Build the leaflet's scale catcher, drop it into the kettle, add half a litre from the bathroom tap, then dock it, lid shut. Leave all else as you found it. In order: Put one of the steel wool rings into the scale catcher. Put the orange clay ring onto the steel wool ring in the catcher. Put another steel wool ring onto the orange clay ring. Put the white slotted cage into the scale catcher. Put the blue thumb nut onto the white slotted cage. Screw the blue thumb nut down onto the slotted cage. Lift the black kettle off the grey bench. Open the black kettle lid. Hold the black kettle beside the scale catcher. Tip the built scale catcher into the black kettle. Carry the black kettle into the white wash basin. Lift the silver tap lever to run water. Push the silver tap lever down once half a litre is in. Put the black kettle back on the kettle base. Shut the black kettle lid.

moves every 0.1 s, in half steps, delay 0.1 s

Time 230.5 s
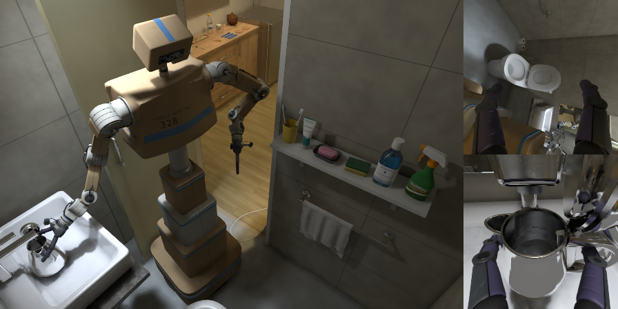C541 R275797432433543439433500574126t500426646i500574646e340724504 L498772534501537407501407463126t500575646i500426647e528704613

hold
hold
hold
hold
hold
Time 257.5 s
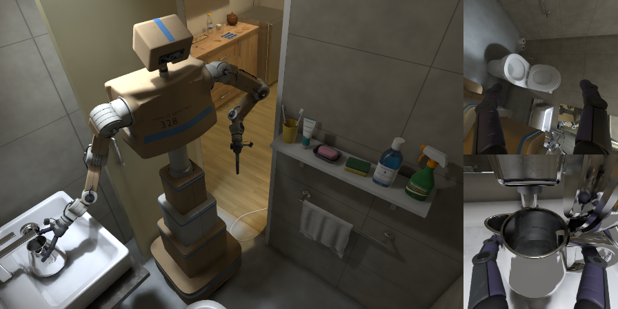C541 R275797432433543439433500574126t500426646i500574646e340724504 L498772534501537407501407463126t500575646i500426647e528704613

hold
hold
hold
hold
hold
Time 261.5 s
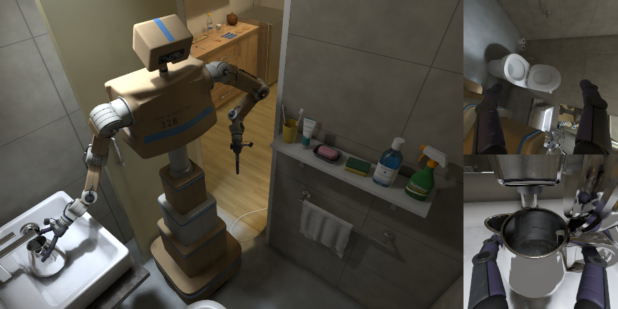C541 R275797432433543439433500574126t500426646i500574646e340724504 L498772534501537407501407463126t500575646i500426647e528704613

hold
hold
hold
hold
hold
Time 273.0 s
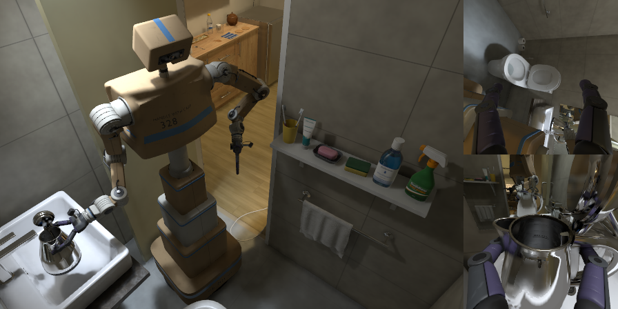C541 R312760416424514436435500576105t500438646i500560647e358729510 L498772534501537407501407463126t500575646i500426647e528704613

hold
hold
hold
hold
hold
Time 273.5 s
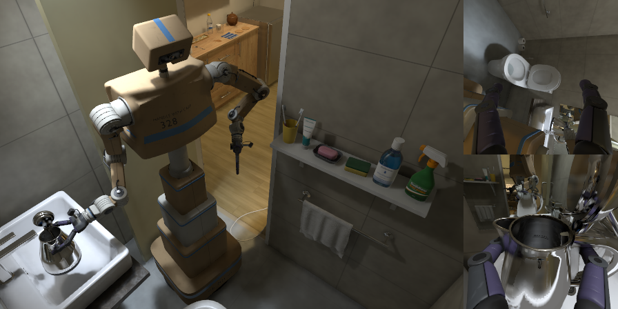C541 R312760416424514436435500576105t500438646i500560647e358729510 L498772534501537407501407463126t500575646i500426647e528704613

hold
hold
hold
hold
hold
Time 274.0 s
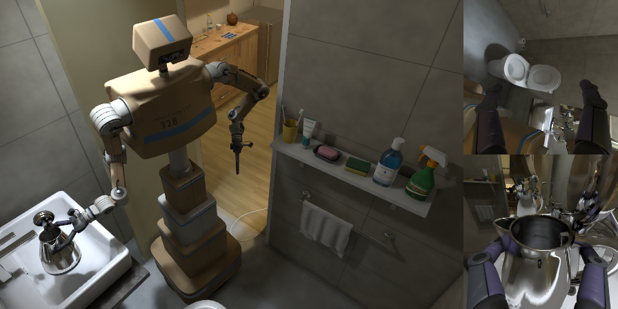C541 R312760416424514436435500576105t500438646i500560647e358729510 L498772534501537407501407463126t500575646i500426647e528704613

hold
hold
B500501500
B499506502
B497514504
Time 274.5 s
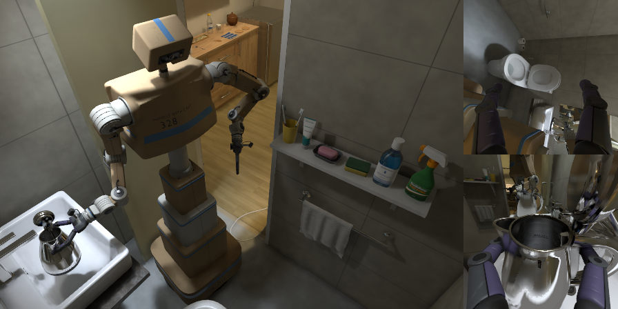C541 R312760416424514436435500576105t500438646i500560647e359729510 L498772534501537407501407463126t500575646i500426647e529704614

B495523507
B493531509
B492537512
B491544514
R500494502 B490548515
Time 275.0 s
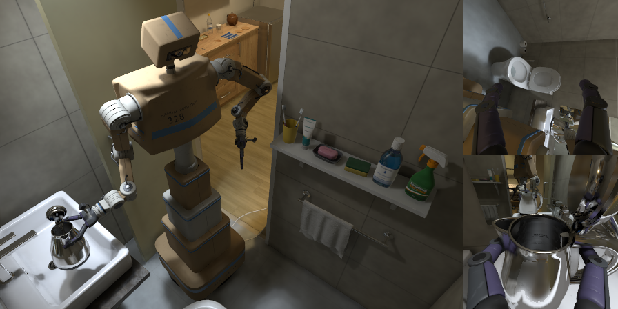C541 R325759425426513434433500574105t500438646i500560647e369729522 L507772549504537407502407463126t500575646i500426647e535704631

B488554516
B487557517
B487559518
B488558518
B488558517
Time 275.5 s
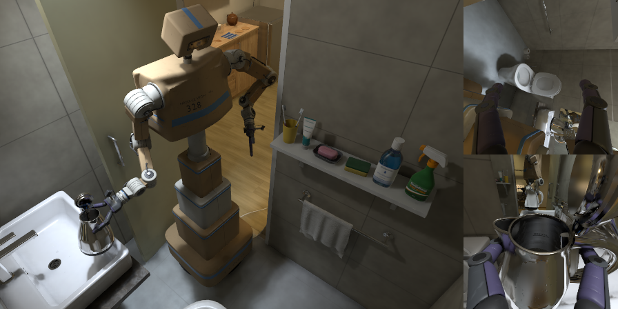C541 R347760443430514429429500570105t500438646i500560647e387729542 L522772577509537408504407463126t500575646i500426647e546704662

B488554516
B488552516
B489548515
B491543513
B493536511
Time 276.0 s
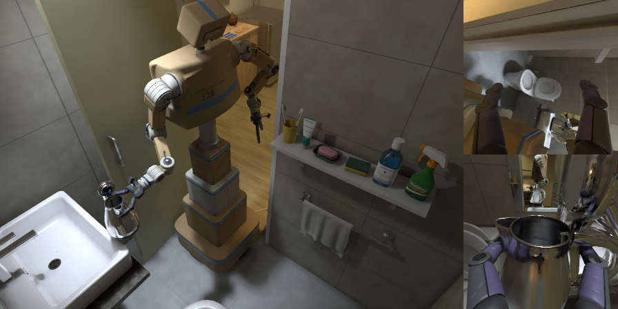C541 R365761460435515426425500566105t500438646i500559647e402729562 L532771604514537408505407463126t500575646i500426647e554704690

B495528508
B496520506
B498510503
B499504501
B499503500
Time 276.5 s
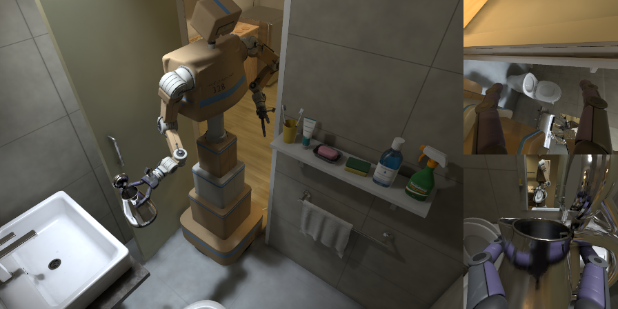C541 R377759470436513424424500564104t500438646i500559647e406729569 L541773617516537409507407464126t500575646i500426647e556705699

B499506500
B500510500
B500515500
B500519500
B500523500
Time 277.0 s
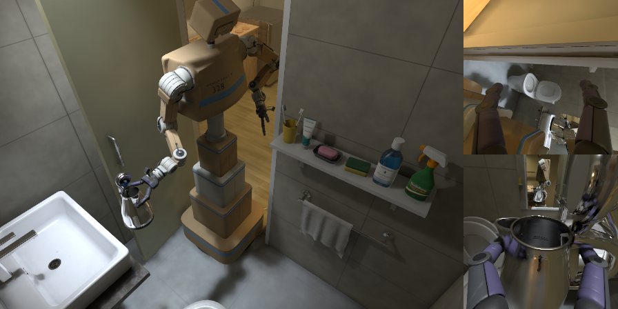C541 R379760473436513424423500564104t500438646i500558647e410729574 L543772620516537409507407463126t500575646i500426647e560704704

B500527500
B499531499
B499535499
B500537500
B500541500
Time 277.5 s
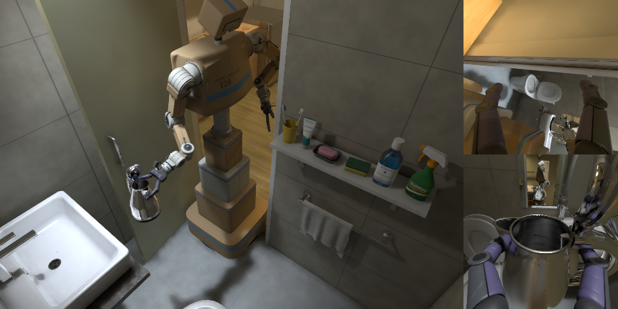C541 R388760485436513424424500565104t500438646i500559647e420729587 L552772632516537409507407463126t500575646i500426647e570704717

B499544500
B499547500
R493494507500500498500 B500551499
B499555499
B499556500
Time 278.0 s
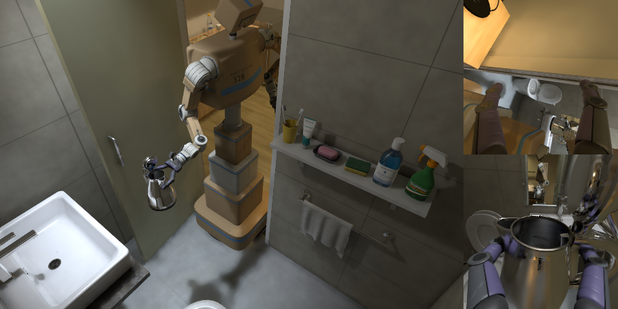C541 R403760503436514424424500565104t500438646i500558647e433728608 L567772651516538409507407463126t500575646i500426647e584705737

B499559500
B499560500
B499563499
B499566499
B499566500
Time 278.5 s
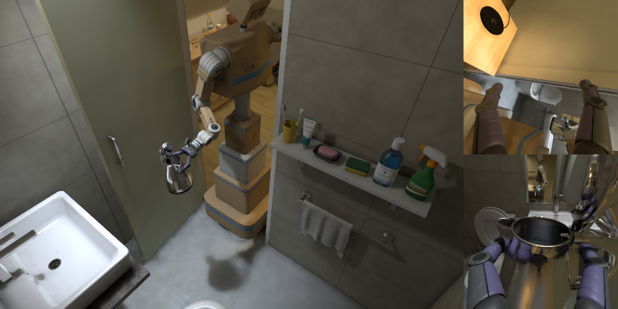C541 R421760528436514424424500565104t500438646i500558647e453729631 L585772675516537409507407463126t500575646i500426647e604704761

B499568501
B499571500
B499570499
B499569499
B499571499
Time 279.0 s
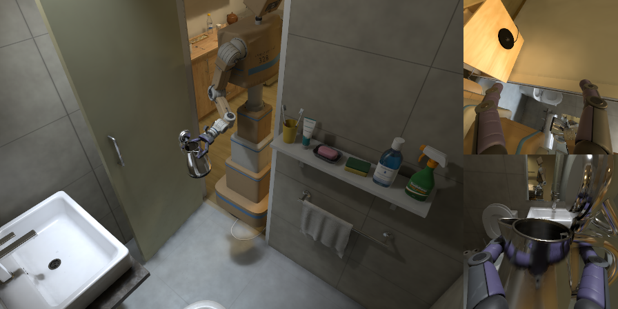C541 R442761555436515425424499565104t500438646i500558647e475729659 L606772702516538409507407463126t500575646i500426647e626704789

B499570499
B499569500
B499570500
B499569500
B499568499
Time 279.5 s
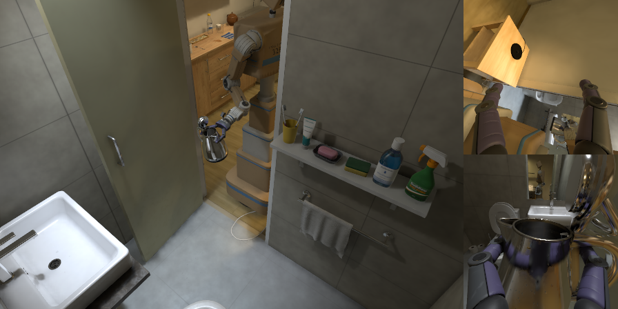C541 R464759586436514425424500565104t500439646i500558647e497729689 L628772733516537409507407463126t500575646i500426647e648704818

B499567499
B499566500
B499565500
B499564500
B499562499
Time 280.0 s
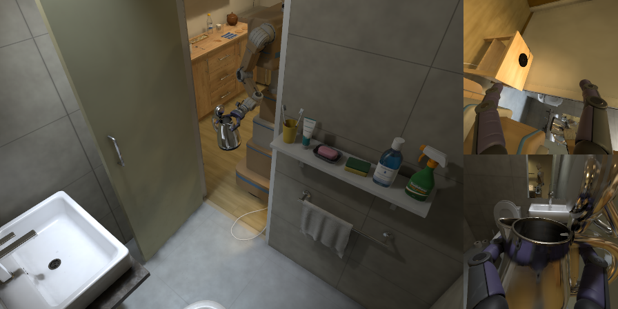C541 R484760613436514425424500565103t500438646i500558647e517729715 L649772759516537409507407463126t500575646i500426647e668704844

B499559499
B499557500
B499554500
B499551500
B499549500
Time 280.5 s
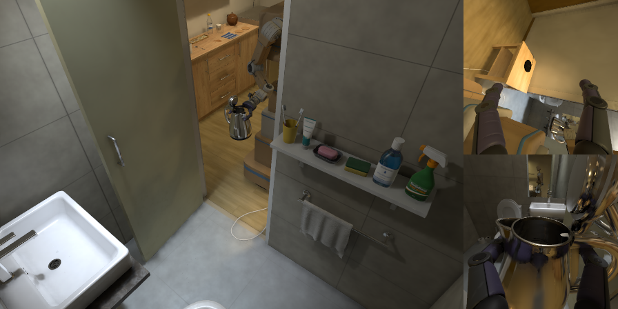C541 R502759637436514425424500565103t500438646i500558647e534729738 L667772782515537408507407463126t500575646i500426647e686704867

B500546500
B500542499
B499540499
B499535500
B500532500
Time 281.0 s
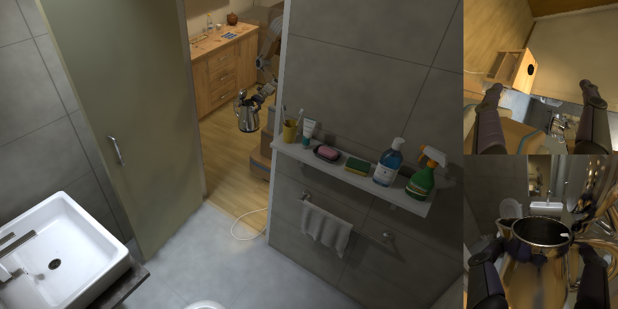C541 R515759654435514425424500565104t500438646i500558647e547729755 L681772800515537408507407463126t500575646i500426647e699704884

B500528500
B499525500
B499520500
B500516500
Rt500535500i500459500 B500512500
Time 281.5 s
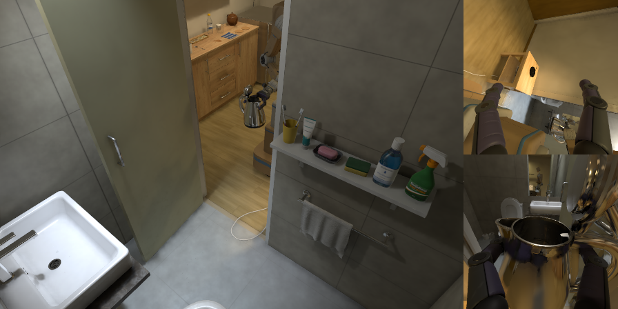C541 R523759665435514425424500565104t500438646i500558647e555729764 L688772810515537408507407463126t500575646i500426647e706704893

B500509500
hold
B504501500
R498496500 B512500500
B523500500
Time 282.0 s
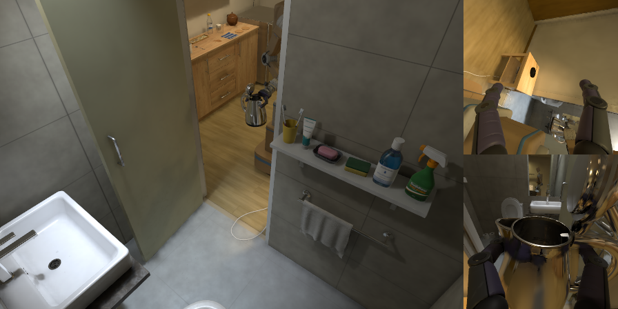C541 R525759666435514425424500565104t500439646i500559647e558729765 L691772812515537408506407463126t500575646i500426647e709704894

B532500500
B540500500
B547500500
B550499500
B550499500
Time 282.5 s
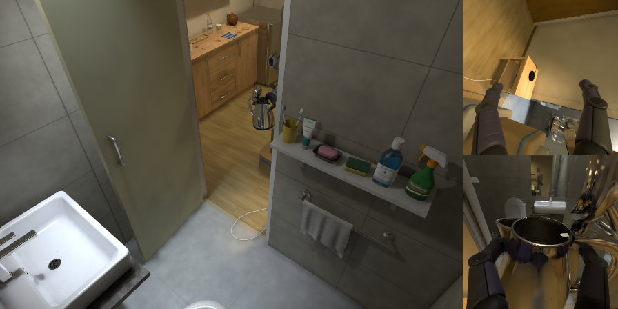C541 R541760654435514425424500565104t500439646i500559647e574729752 L706772800515537408506407463126t500575646i500426647e725704881

B546500500
B541500500
B534500500
B524500500
B512500500
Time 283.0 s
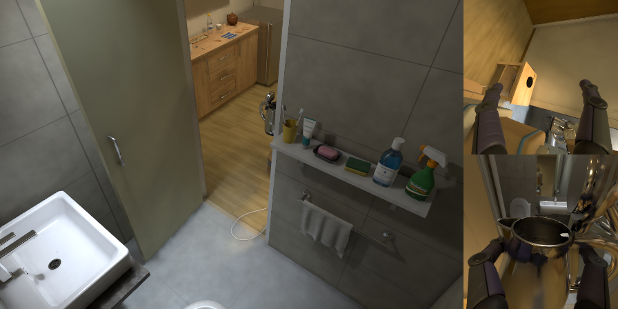C541 R557760641435514425424500565104t500439646i500559647e588729740 L722772786515537409507407463126t500575646i500426647e740704869

hold
hold
hold
hold
R504494501
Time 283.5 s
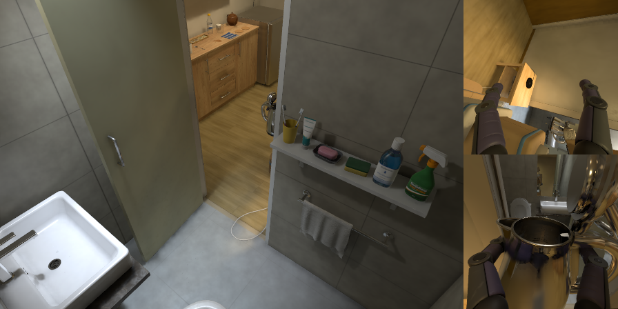C541 R558760640435514425424500565104t500439646i500559647e589729739 L723772786515537408506407463126t500575646i500426647e741704868

hold
L499498504
L497498504
hold
hold
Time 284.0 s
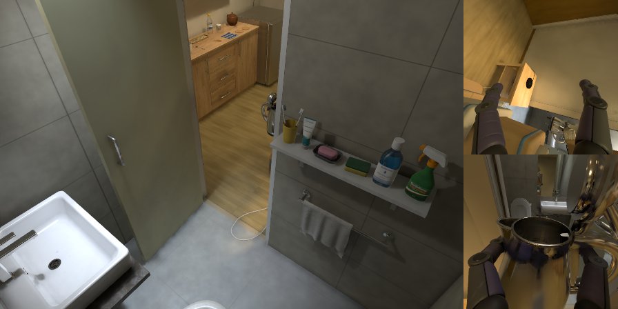C541 R558760640435514425424500565103t500439647i500559647e589729740 L723772786515537408507407463126t500575646i500426647e741704868

hold
hold
hold
hold
hold
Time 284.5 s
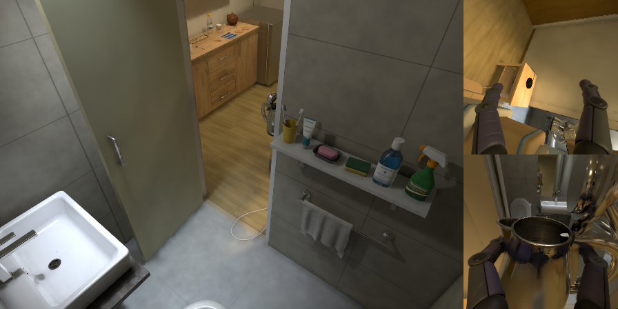C541 R558760640435514425424500565104t500439646i500559647e589729740 L723772786515537408507407463126t500575646i500426647e741705868

hold
hold
hold
hold
hold
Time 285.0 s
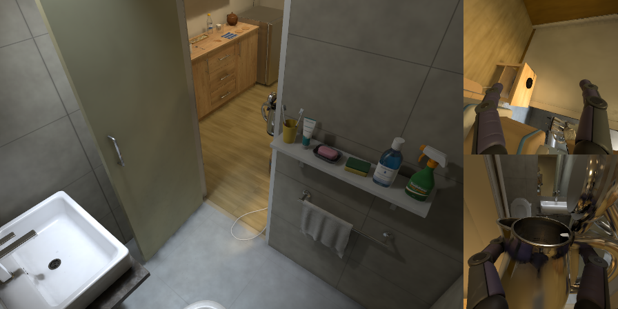C541 R558760640435514425424500565104t500439646i500559647e589729740 L723772786515537408507407463126t500575646i500426647e741704868

hold
hold
hold
hold
hold
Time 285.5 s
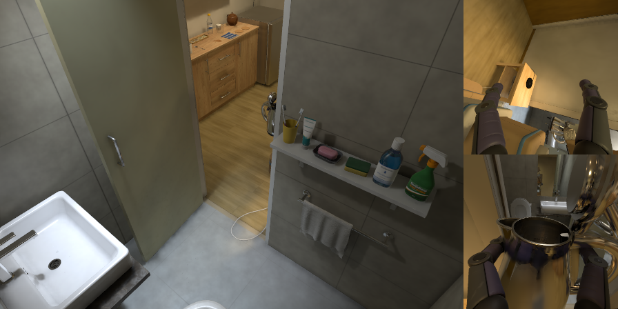C541 R558760640435514425424500565104t500439646i500559647e589729740 L723772786515537408507407463126t500575646i500426647e741704868

hold
hold
hold
hold
hold
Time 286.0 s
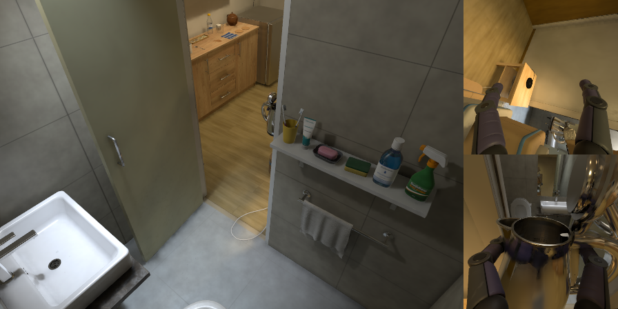C541 R558760640435514425424500565104t500439646i500559647e589729740 L723772786515537408507407463126t500575646i500426647e741704868

hold
hold
hold
hold
hold
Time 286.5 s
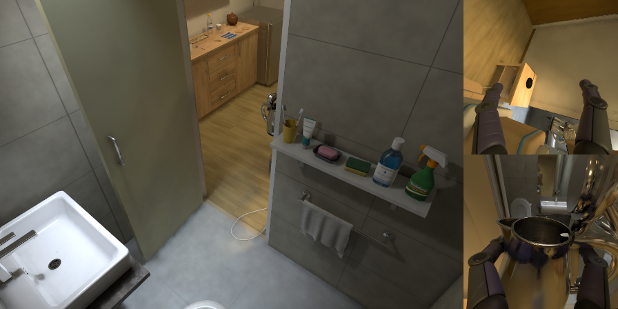C541 R558760640435514425424500565104t500439646i500559647e589729740 L723772786515537408507407463126t500575646i500426647e741704868

hold
hold
hold
hold
hold
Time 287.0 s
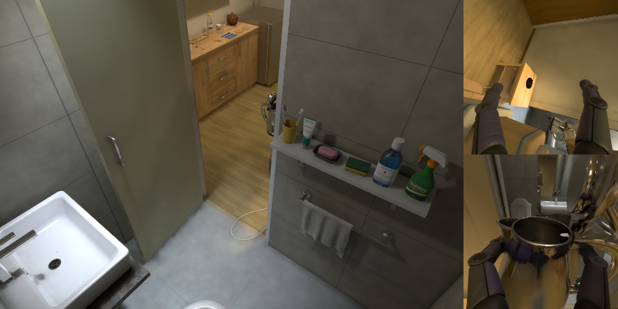C541 R558760640435514425424500565104t500439646i500559647e589729740 L723772786515537408507407463126t500575646i500426647e741704868

hold
hold
hold
hold
hold
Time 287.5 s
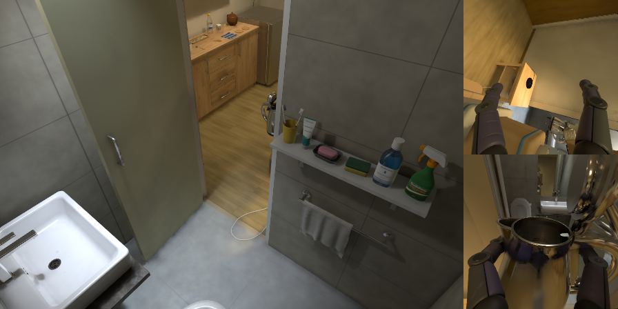C541 R558760640435514425424500565104t500439646i500559647e589729740 L723772786515537408507407463126t500575646i500426647e741704868

hold
hold
hold
hold
hold
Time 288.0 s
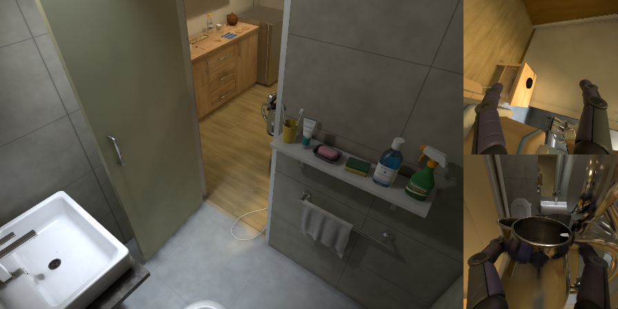C541 R558760640435514425424500565104t500439646i500559647e589729740 L723772786515537408507407463126t500575646i500426647e741704868

hold
hold
hold
hold
R500494502 L500500502
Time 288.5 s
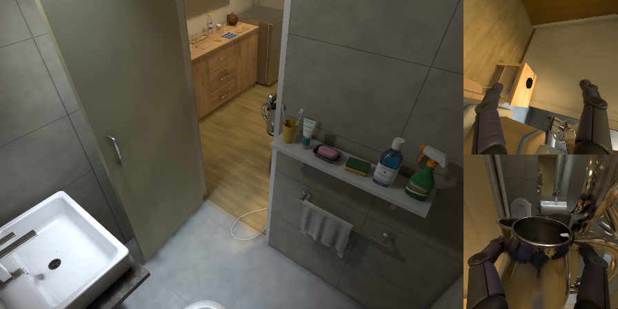C541 R558760640435514425424500565104t500439646i500559647e589729740 L723772786515537408507407463126t500575646i500426647e741704868

R500500502e500508500 L500506502e497506508
R500510502e500516500 L502514502e492514513
R502520502e500526500 L500524502e492522513
R500526502e498534500 L500530502e492530511
R500536500e498542500 L500540502e492540511
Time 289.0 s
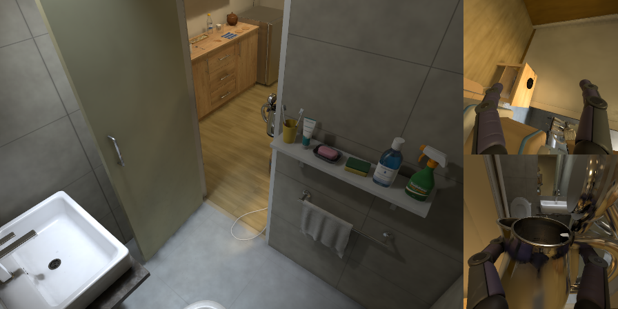C541 R558764640435514425424500565104t500439646i500559647e589734740 L723776786515537409507407463126t500575646i500426647e739709870

R500542502e500544500 L500546502e490544509
R502550502e502546498 L500556502e489550506
R502546502e502544498 L500552502e491548505
R502540500e500544500 L500544502e495544505
R500536502e498542502 L500540500e497540506
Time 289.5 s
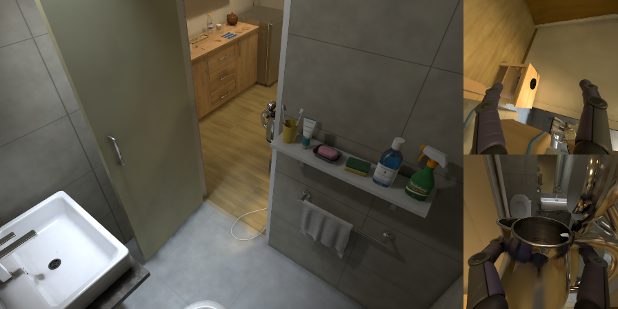C541 R558777640435514425424500565104t500439646i500559647e590746739 L723789786515537408506407463126t500575646i500426647e737721872

R500538502e498544502 L500542502e495542505
R500538502e500544500 L500542502e495542505
R500536502e500544502 L500540502e497542506
R500536502e498544502 L502542502e497542504
R500540502e498544500 L502546502e497544504
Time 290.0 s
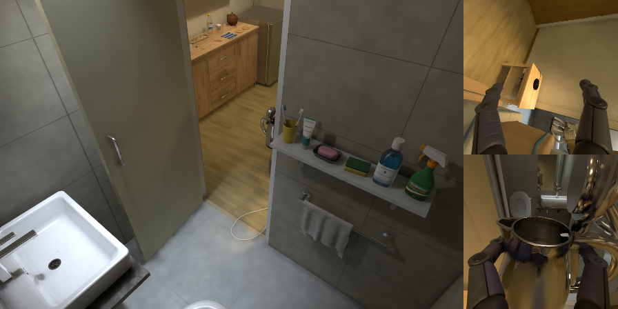C541 R558788640435514425424500565104t500439646i500559647e590757739 L723800786515537408507407463126t500575646i500426647e736732873

R502538502e498544500 L502544500e497544504
R502538502e500544500 L500542500e497544504
R500536502e500542502 L500540502e497542504
R500536502e500542502 L500540502e497542504
R500538502e500542500 L500542502e497542504
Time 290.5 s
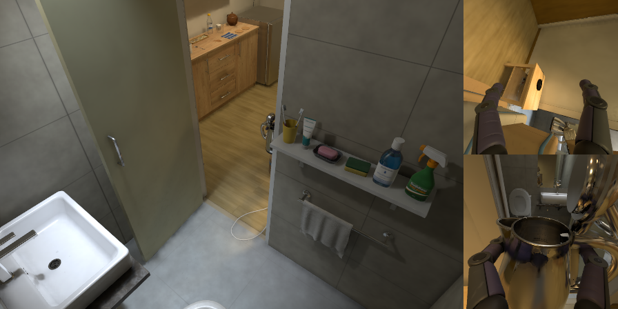C541 R558799640435514425424500565104t500439646i500559647e590768739 L723812786515537408507407463126t500575646i500426647e735743874

R500536502e498542500 L500542502e497542504
R500538502e498544500 L500544502e497544504
R502536500e498544500 L500542502e497542504
R502540502e500544500 L500544500e497544504
R502538502e500544500 L500542500e497544504
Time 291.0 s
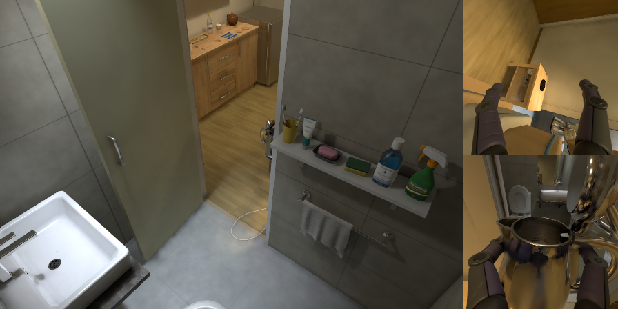C541 R558811640435514425424500565104t500439646i500559647e590780739 L723823786515537408507407463126t500575646i500426647e734755875

R500536502e500542502 L500540502e497540504
R500536500502500500500e500542500 L500542502e497540504
R500536502e500542500 L500542502e497542504
R500538502e498542500 L502542500e497542504
R500536502e498542502 L500540502e497540504
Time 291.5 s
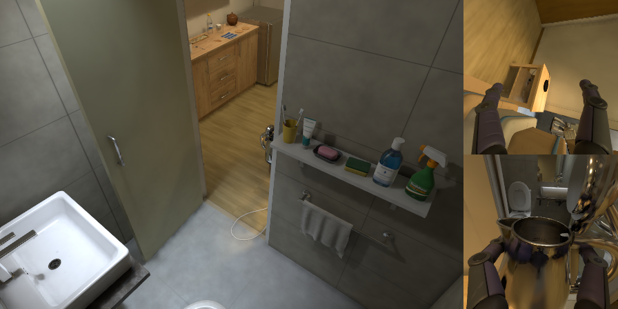C541 R558822640435514425424499565104t500439646i500559647e590791739 L723835786515537408507407463126t500575646i500426647e733766876

R500536500e498542502 L500540502e497540504
R502534502e498542502 L500538502e497540506
R502526502e495540503 L502530500e499534508
R500516502e495532503 L500522500e499526508
R500508500e498520502 L500514500e497516506
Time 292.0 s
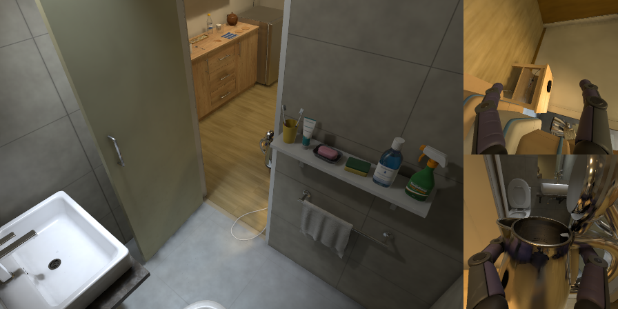C541 R558832640435514425424499565104t500439646i500559647e589801739 L723844786515537408507407463126t500575646i500426647e733775877

Le495506503
hold
hold
hold
L500498498
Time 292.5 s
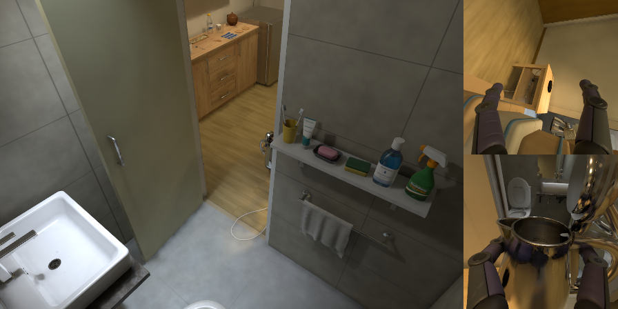C541 R558833640435514425424499565104t500439646i500559647e589802739 L723845786515537408507407463126t500575646i500426647e732776878

R506496499500498500500 L501498484
R515496493500496500500 L498496465500502500500
R540498480500490500500 L496492442500504500500
R560498468502484500500 L494492426500506500500
R576500458502478500500 L494490416
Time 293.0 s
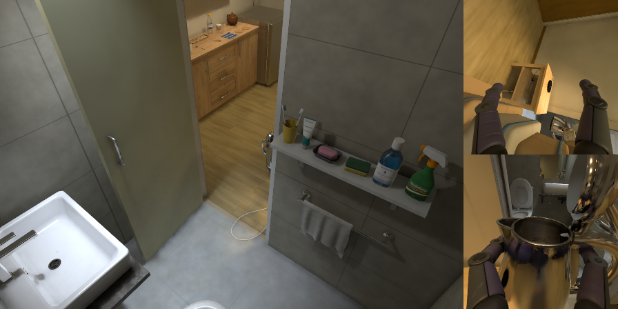C541 R563833637439513422421499561104t500439646i500559647e591803738 L722845777514537408506407463126t500575646i500426647e733780874

R583500455500476500500 L492490415500504500500
R585500454500476500500 L492490417500506500500
R585500452500474500500e508510467 L494490418500506500500
R583498453500474502500e506510465 L494490418502506500500
R587500454502474502500e508510465 L492490415502506500500
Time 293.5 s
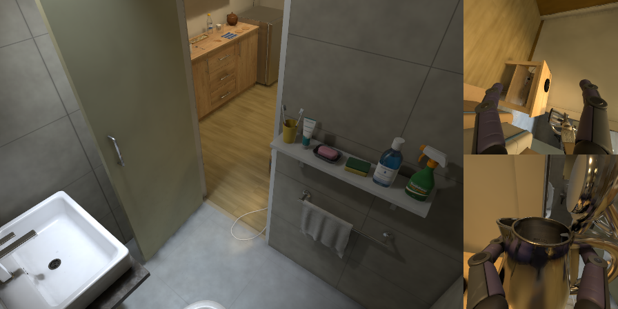C541 R585835625456513411410498544104t500439646i500559647e594805731 L720843755510537408504407463126t500575646i500426647e733789862

R585500454502476500500e512510464 L492488417500506500500
R585498454502476500500e513508462 L494488418
R585498454500474500500e513506460 L494488418500504500500
R585500454500474502500e513506458 L494490418500506500500
R585500454502474502500e516506454 L492490417500506500500
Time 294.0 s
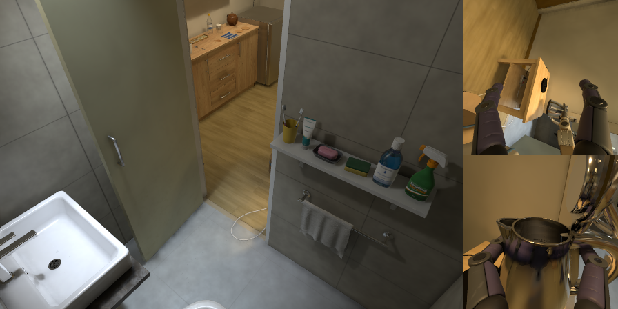C541 R608837611476512404403497524103t500439647i500559647e598807721 L719840733506537407502407463126t500575646i500426647e734797845

R583500453502476502500e516504454 L492490417500506500500
R583502455500476502500 L492488417502506500500
R576506458500476502500 L493488420
R572508462498478502500 L494488418500504500500
R565508464496480501500 L494488418500506500500
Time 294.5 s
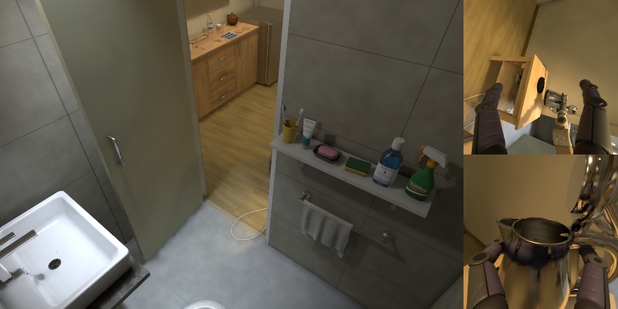C541 R629839599496511401400495503103t500439646i500559647e604808709 L717839711502538407501407462126t500575646i500426647e733800826

R565512466496480501500 L492488417500506500500
R560512468496482501500 L492488417500506500500
R551510472498486502500 L491488419
R545508475498486502500 L494488418500504500500
R534504481498490502500 L492488417502506500500
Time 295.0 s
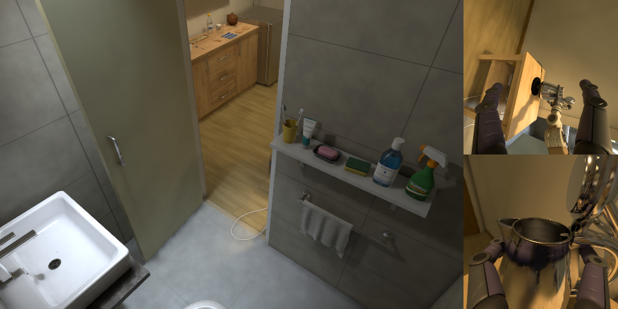C541 R644844590511507401401494489103t500439646i500559647e613807699 L715836689498537407499407463126t500575646i500426647e731798806

R524500488498492502500 L494488418
R515496494 L494488426500504500500
L493488434500504500500
R502492500 L496490455
L498492475
